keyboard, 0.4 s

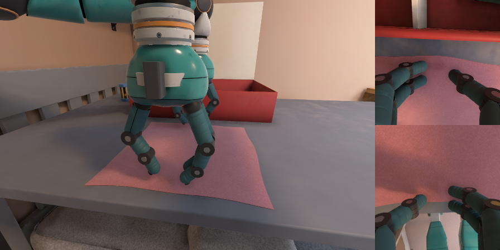R -23 135 186, 0 100 0, 99 0 -16, 30, tips 0 -24 145, 12 23 146, -12 23 147. L 16 138 397, 0 100 -1, 99 0 -15, 30, tips 0 24 145, 12 -22 147, -12 -23 147. Base. Head 8 22. Camera 965, 0 37 93, 100 0 0

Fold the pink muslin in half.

R> a2 f7 w3 L> f6
